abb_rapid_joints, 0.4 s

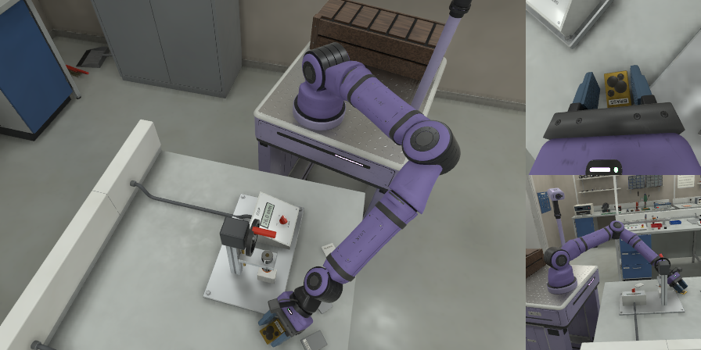R joints 123 -78 127 90 6 4 -109, 971 120 29, 69 -39 -61, -49 -87 1, 50. Camera 1185 212 1002, -53 -29 -80, -47 88 0
MoveAbsJ [123.2,-77.5,126.7,90.2,5.7,4.4,-108.6], vmax, fine, tool0;
g_MoveTo 50.1;

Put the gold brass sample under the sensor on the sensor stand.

MoveAbsJ [123.4,-78.3,126.8,89.7,5.9,4.2,-108.1], vmax, fine, tool0;
